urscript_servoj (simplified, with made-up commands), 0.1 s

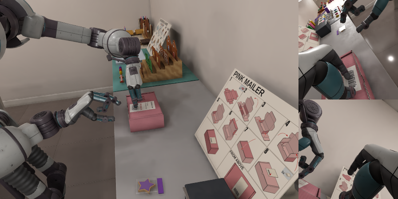R joints -12 40 -22 142 99 43 -86, 462 -195 139, 90 0 -44, 44 -1 90, 31, tips 21 23 153, 22 93 155, 9 55 93. L joints 80 37 -76 114 76 -63 -14, 555 -39 84, 0 6 -100, -9 99 6, 11, tips 22 -35 153, 23 -79 154, 9 -54 93. Torso joints 515. Base. Camera 518 -1003 571, 10 89 -45, 99 -15 -9
right: servoj([-0.2161, 0.7065, -0.3838, 2.4706, 1.7359, 0.7591, -1.5036])
right: rq_move(189)
right: set_thumb([0.021, 0.023, 0.153])
right: set_index([0.022, 0.093, 0.155])
right: set_middle([0.009, 0.055, 0.093])
left: servoj([1.3972, 0.6530, -1.3256, 1.9815, 1.3272, -1.0929, -0.2494])
left: rq_move(232)
left: set_thumb([0.022, -0.035, 0.153])
left: set_index([0.023, -0.079, 0.154])
left: set_middle([0.009, -0.054, 0.093])
set_torso([0.515])
set_base([0.000, 0.000, 0.0000])

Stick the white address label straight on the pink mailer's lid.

right: servoj([-0.2123, 0.7055, -0.3844, 2.4714, 1.7401, 0.7588, -1.5087])
right: rq_move(188)
right: set_thumb([0.021, 0.022, 0.154])
left: servoj([1.4016, 0.6522, -1.3281, 1.9806, 1.3272, -1.1063, -0.2468])
left: rq_move(229)
left: set_thumb([0.021, -0.035, 0.154])
left: set_index([0.023, -0.081, 0.155])
left: set_middle([0.009, -0.053, 0.092])
set_torso([0.514])
set_base([0.000, 0.000, 0.0002])
